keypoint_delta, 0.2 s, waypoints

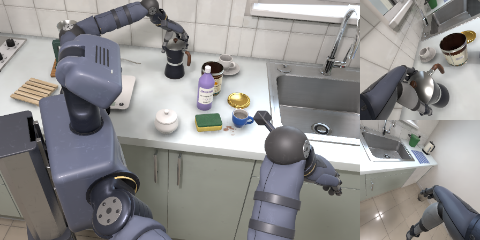R 289 638 468, 0 100 0, 93 0 38, 96, tips 15 -12 123, 21 106 124, 4 106 125, -13 107 122, -28 104 102. L 5 816 1321, 0 100 0, -91 0 -42, 84, tips 14 4 125, 21 -98 125, 4 -92 125, -12 -89 121, -26 -87 110. Base. Camera 948, 2 68 73, 100 -3 0

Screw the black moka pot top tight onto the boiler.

R501500502501501499501501499 L502506502506500541495500458t500468502i499520502m501515499r500499500l499497499 B500500500
